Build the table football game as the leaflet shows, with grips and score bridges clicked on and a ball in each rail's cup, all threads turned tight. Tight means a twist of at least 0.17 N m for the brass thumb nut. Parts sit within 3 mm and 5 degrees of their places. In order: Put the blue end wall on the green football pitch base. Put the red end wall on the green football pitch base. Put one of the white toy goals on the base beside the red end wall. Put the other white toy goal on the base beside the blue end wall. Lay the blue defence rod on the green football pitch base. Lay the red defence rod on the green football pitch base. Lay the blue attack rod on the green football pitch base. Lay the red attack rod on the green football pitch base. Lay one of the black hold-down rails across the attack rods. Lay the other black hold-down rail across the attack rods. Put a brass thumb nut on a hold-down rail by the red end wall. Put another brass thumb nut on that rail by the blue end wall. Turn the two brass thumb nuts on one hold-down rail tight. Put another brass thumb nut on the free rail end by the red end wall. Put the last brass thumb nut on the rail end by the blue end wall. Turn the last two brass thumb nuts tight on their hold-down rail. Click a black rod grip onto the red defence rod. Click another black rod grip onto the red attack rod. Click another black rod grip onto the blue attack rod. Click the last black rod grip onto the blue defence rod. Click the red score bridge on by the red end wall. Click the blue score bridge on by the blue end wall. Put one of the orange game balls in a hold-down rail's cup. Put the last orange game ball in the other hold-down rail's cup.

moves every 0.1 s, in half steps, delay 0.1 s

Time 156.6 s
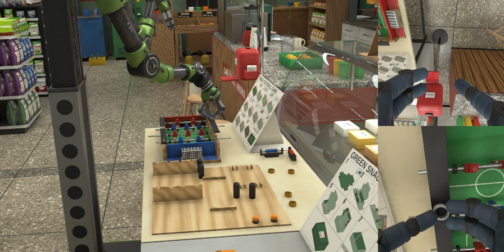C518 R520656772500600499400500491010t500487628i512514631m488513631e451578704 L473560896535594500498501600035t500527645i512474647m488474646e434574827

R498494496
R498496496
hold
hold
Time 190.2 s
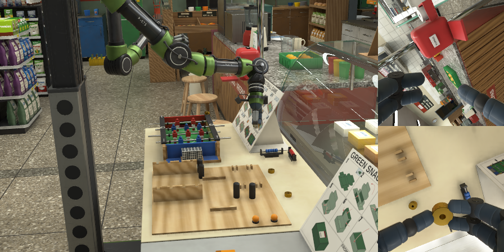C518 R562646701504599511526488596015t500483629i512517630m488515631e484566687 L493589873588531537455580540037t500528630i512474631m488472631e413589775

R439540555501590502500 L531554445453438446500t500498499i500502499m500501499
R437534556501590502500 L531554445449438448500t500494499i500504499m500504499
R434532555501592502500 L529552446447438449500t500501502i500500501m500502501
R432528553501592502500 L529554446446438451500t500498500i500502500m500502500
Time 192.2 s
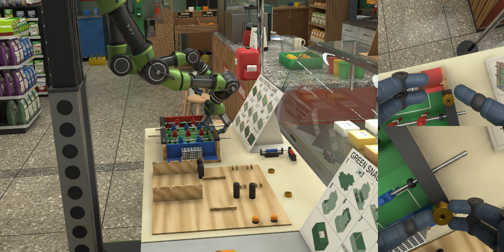C518 R524659727505600498595495469015t500483629i512517630m488515631e462580687 L516642825499593538598508483030t500524629i512477631m488476631e417589780

Rt500503499m500496498 L503558462452456490500
Ri500496498 L502548473465466494500
L498538481474476496500
L497524488486486497500
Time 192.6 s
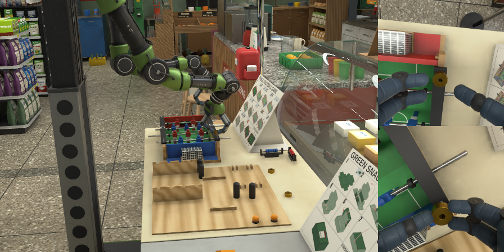C518 R524660727505600498595495469016t500483629i512517630m488515630e462580687 L517653818499600507599500511030t500524629i512477631m488476631e419589781

L498510494493494499500
hold
hold
hold
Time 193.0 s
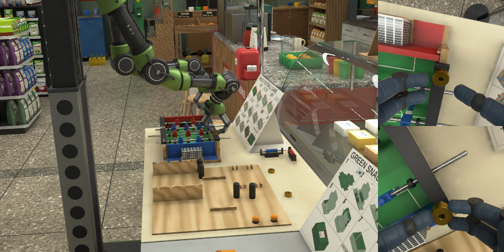C518 R524659727505600498595495469016t500483629i512517630m488515630e462580687 L517656816500600500599500517030t500524629i512477631m488476631e420589781

hold
hold
L498498501
hold
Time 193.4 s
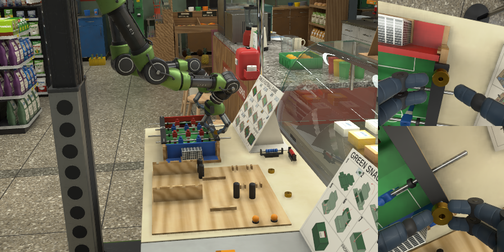C518 R524660727505600498595495469016t500483629i512517630m488515630e462580687 L517656816500600500599500517030t500524629i512477631m488476631e420589781

hold
hold
hold
hold
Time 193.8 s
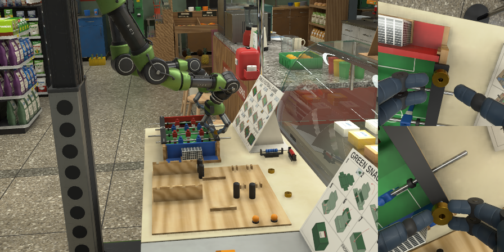C518 R524659727505600498595495469016t500483629i512517630m488515630e462580687 L517656817500600500599500517030t500524629i512477631m488476631e420589781

R497498499499500498500
R499500498
R499504498
R500506500
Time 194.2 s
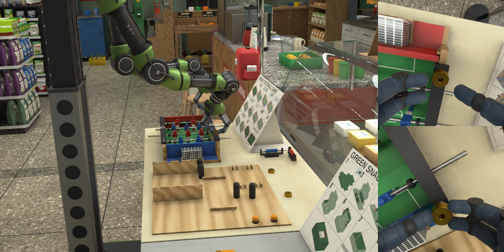C518 R524660727506600498595494469016t500483629i512517630m488515630e461580687 L517656817500600500599500517030t500524629i512477631m488476631e420589781

R500506500
R500506500
R499508498
R497510499
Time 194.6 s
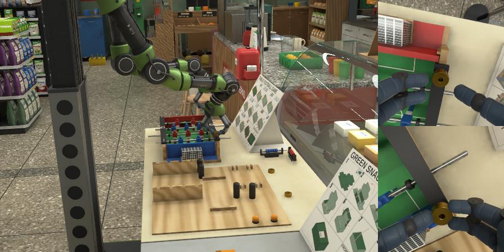C518 R524661727506600498595494469016t500483629i512517630m488515630e462579687 L517656817500600500599500517030t500524629i512477631m488476631e420589781

R497512499
R497508499
hold
hold
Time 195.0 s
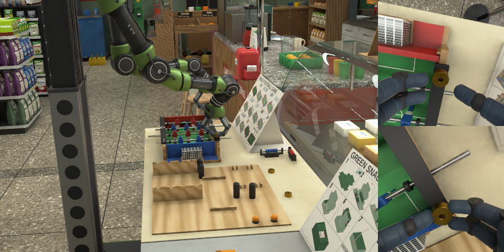C518 R524663727506600498595494469016t500483629i512517630m488515631e463579687 L517656817500600500599500517030t500524629i512477631m488476631e420589781

hold
hold
Rt500505498i500496499
hold
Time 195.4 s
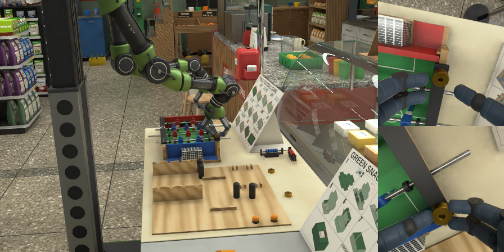C518 R524663727506600498595494469016t500483629i512517630m488515631e463579687 L517656817500600500599500517030t500524629i512477631m488476631e420589781

hold
hold
hold
hold
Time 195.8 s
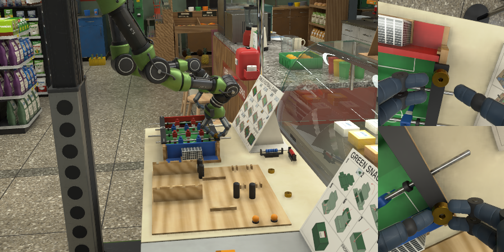C518 R524663727506600498595494469016t500483629i512517631m488515631e463579687 L517656817500600500599500517030t500524629i512477631m488476631e420589781

hold
hold
hold
hold
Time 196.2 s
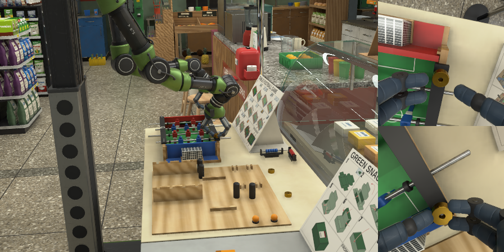C518 R524663727506600498595494469016t500483629i512517631m488515631e463579687 L517656817500600500599500517030t500524629i512477631m488476631e420589781

hold
hold
Rt500503498i500497498m500497498 L499514498500496500500
Rt500501499i500499499m500499499 L499530498499494498500t500496500i500504500m500504500
